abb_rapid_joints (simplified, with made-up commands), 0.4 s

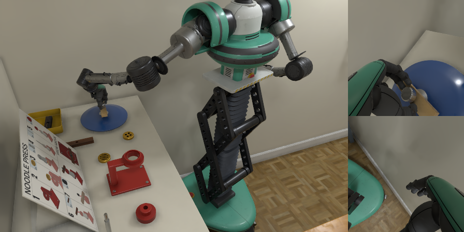R joints -49 2 -2 126 0 -65 0, 134 -198 820, -42 -1 -91, 91 3 -42, 96, tips 15 -12 123, 21 106 124, 4 106 125, -13 107 122, -28 104 102. L joints -35 70 20 83 112 -55 -71, 343 519 964, -2 -1 -100, -76 65 0, 36, tips 15 -21 124, 24 -72 125, 6 -72 125, -10 -40 63, -22 -39 58. Torso joints 432. Base. Camera -757 959 1711, 63 -51 -58, -62 -79 1
T_ROB_R: MoveAbsJ [-48.9,1.5,-1.9,126.1,-0.4,-65.0,0.4], v10, fine, tool0;
T_ROB_R: g_MoveTo 96.0;
T_ROB_R: Set_thumb [14.9,-12.0,123.1];
T_ROB_R: Set_index [21.1,105.7,124.2];
T_ROB_R: Set_middle [3.9,106.3,125.3];
T_ROB_R: Set_ring [-12.5,106.7,121.6];
T_ROB_R: Set_little [-28.2,104.4,102.2];
T_ROB_L: MoveAbsJ [-35.1,70.4,19.8,83.3,112.4,-55.1,-70.7], v10, fine, tool0;
T_ROB_L: g_MoveTo 35.7;
T_ROB_L: Set_thumb [14.8,-21.0,123.7];
T_ROB_L: Set_index [24.1,-71.7,125.1];
T_ROB_L: Set_middle [6.0,-71.7,124.9];
T_ROB_L: Set_ring [-9.6,-40.4,63.5];
T_ROB_L: Set_little [-21.6,-39.2,58.0];
Set_torso [431.6];
Set_base [0.0,0.0,0.0];

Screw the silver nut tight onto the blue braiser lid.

T_ROB_R: MoveAbsJ [-48.8,1.5,-1.9,126.1,-0.5,-65.0,0.4], v10, fine, tool0;
T_ROB_L: MoveAbsJ [-57.9,64.7,36.2,104.6,65.9,-34.1,7.4], v300, fine, tool0;
T_ROB_L: g_MoveTo 36.1;
T_ROB_L: Set_index [24.1,-71.5,125.1];
T_ROB_L: Set_ring [-9.6,-40.3,66.1];
T_ROB_L: Set_little [-20.7,-39.2,59.6];
Set_base [0.1,0.0,0.0];
